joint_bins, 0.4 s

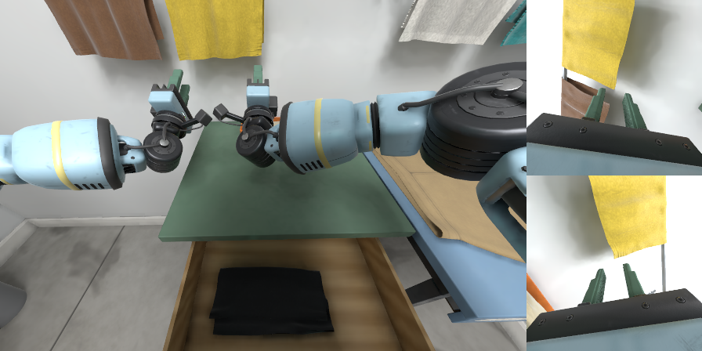R joints 140 3 -119 80 -9 -81 33, 738 13 1012, 93 1 37, -37 -3 93, 32. L joints 135 40 -112 101 -29 -70 30, 729 208 1005, 93 -1 38, 38 -1 -93, 32. Torso joints 252. Base. Head 0 45. Camera 242 0 1154, 71 0 -71, 0 -100 0

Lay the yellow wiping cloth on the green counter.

109 104 120 58 98 144 152 75 116 111 128 81 89 126 162 75 128 128 128 128 128 128
